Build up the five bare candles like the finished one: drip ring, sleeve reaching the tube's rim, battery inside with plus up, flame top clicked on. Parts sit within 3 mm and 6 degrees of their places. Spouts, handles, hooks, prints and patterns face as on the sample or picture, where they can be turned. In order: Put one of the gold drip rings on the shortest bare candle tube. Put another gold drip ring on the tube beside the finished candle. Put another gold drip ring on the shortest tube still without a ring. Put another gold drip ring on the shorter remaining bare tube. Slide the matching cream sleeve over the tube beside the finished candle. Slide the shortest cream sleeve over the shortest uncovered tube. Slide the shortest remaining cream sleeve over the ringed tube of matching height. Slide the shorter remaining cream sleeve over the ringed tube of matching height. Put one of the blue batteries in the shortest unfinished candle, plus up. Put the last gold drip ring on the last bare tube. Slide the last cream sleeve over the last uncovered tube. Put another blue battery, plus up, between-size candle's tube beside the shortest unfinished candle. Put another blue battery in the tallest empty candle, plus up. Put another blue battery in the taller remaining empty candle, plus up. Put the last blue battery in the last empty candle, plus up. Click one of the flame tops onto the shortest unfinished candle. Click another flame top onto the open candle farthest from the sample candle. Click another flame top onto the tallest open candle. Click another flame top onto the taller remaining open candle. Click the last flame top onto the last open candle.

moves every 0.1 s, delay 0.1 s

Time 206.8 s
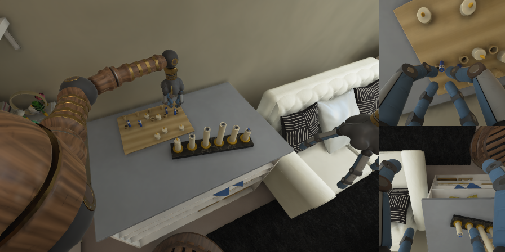C550 R627633327501600501407501538196t500390679i609500679m500609679r391500679e667552230 L474677441500600499432500427028t500523679i523500679m500476679r477500679e403595365 E522550

hold
hold
hold
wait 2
L501499499
hold
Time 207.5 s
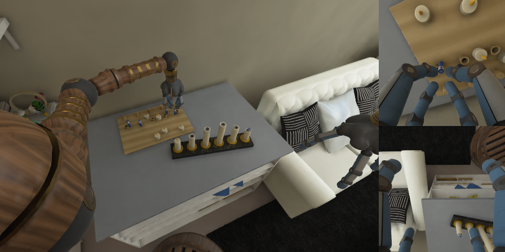C550 R627633327501600501407501538196t500390679i609500679m500609679r391500679e667552230 L474679441500600500432500427028t500523679i523500679m500476679r477500679e403596365 E522550

hold
hold
L500506498
L500513498
L500517499
L499516499t500497500i497500500m500502500r502500500e507506501
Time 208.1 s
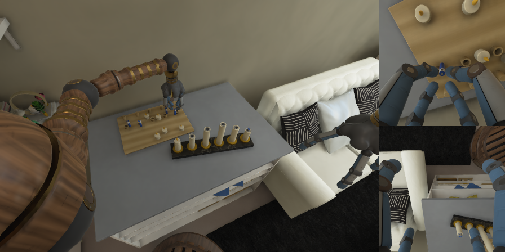C550 R627633327501600501407501538196t500390679i609500679m500609679r391500679e667552230 L474682441500600500432500427028t500523679i523500679m500476679r477500679e404598364 E522550

L499513499t500495500i495500500m500504500r505500500
L499507499i495500500m500504500
L499503498t500495500i495500500m500505500r505500500
L499500499t500495500i495500500m500505500r505500500
Lt500495500i495500500m500505500r505500500
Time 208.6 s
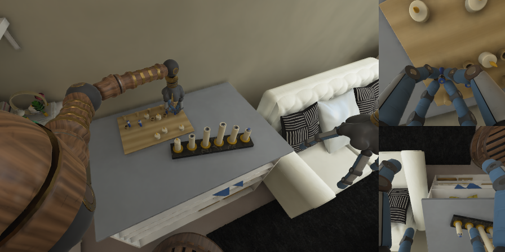C550 R627633327501600501407501538196t500390679i609500679m500609679r391500679e667552230 L474688441500600500432500427017t500517679i518500679m500481679r482500679e405600364 E522550

Lt500495500i494500500m500505500r505500500
L500499499t500499500i496500500m500505500r506500500
Lt500497498i494500497m500505497r505500497
Lt500492495i488500492m500511493r512500492
Lt500487492i482500488m500517489r517500488
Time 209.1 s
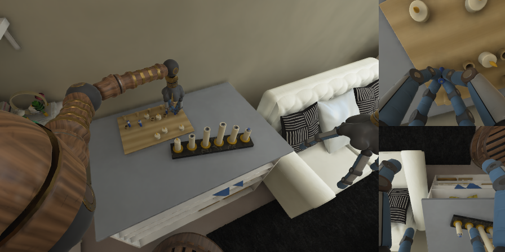C550 R627633327501600501407501538196t500390679i609500679m500609679r391500679e667552230 L474688441500600500432500427011t500515680i515500680m500484680r485500680e405600364 E522550

L499498499r518500489
L500490499r517500490
L501480498
L509470492
L519464486e503483506
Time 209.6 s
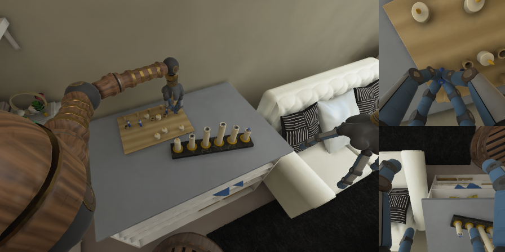C550 R627633327501600501407501538196t500390679i609500679m500609679r391500679e667552230 L474684441500600500432500427008t500513678i514500679m500485678r486500678e404598364 E522550

L530467479500499500500e508483508
L538473474
L541479472499498500500
L542481471499497500500
L543483471e523495509
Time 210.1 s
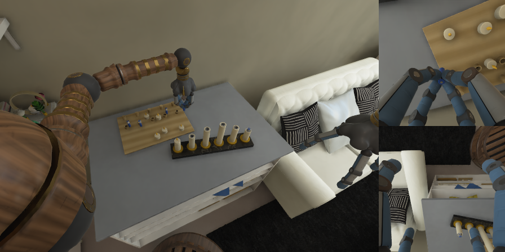C550 R627633327501600501407501538196t500390679i609500679m500609679r391500679e667552230 L491668429500600500433500426008t500513678i514500679m500485678r486500678e407592367 E522550

L543484470500498500500e526493510
L542484470500497500500e528496509
L542484470499497499500e529498508
L542484471499497499500e531496508
L542484471500497500500e534494508
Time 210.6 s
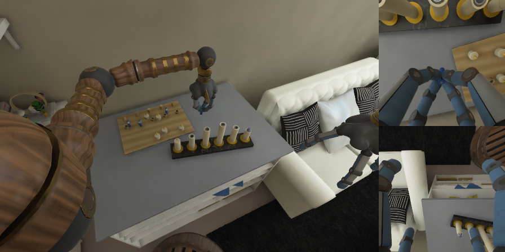C550 R626633327501600501407501538196t500390679i609500679m500609679r391500679e667552230 L516659413500600500437500422008t500513678i514500679m500485678r486500678e419589372 E522550

L542483471500498500500e536495507
L542484471500498499500e535497505
L542485470500498499500e537497504
L541487470499498500500e539495503
L537490473e537495502
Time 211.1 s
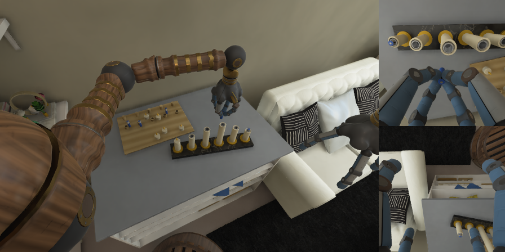C550 R626633327501600501407501538196t500390679i609500679m500609679r391500679e667552230 L540651397500600501441500419008t500513678i514500679m500485678r486500678e438586375 E522550

L531494478
L520501485
L510505492
L503504497
L500501499500500499500
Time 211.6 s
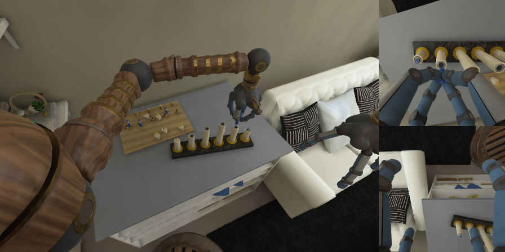C550 R626633327501600501407501538196t500390679i609500679m500609679r391500679e666551231 L555649387499600500442499418008t500513678i514500679m500485678r486500678e451585375 E522550

hold
hold
hold
hold
L497499499
hold
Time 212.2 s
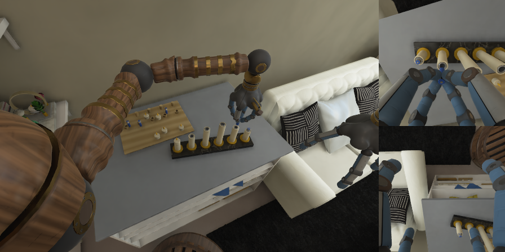C550 R626633327501600501407501538196t500390679i609500679m500609679r391500679e667551230 L555649387500600500442500418008t500513678i514500679m500485678r486500678e451586375 E522550

hold
hold
L499505499
L499511499
L499511499
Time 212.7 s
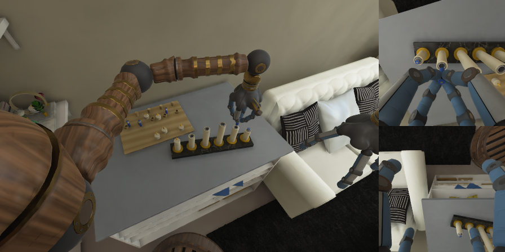C550 R626633327501600501407501538196t500390679i609500679m500609679r391500679e667551230 L555651387500600500442500418008t500513678i514500679m500485678r486500678e451587375 E522550

L498508500
L498507500
L499505499
L499502499
hold
